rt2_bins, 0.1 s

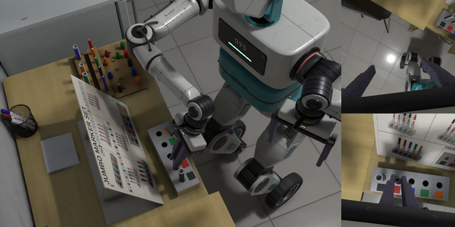R 455 57 92, 35 -9 -93, -25 -97 0, 17. L 247 330 306, 1 0 -100, 33 -94 0, 128. Base. Camera 820 625 1398, -30 -46 -84, -79 61 -6

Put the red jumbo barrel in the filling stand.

0 128 128 126 128 128 128 255 128 128 128 128 128 128 0 128 128 128
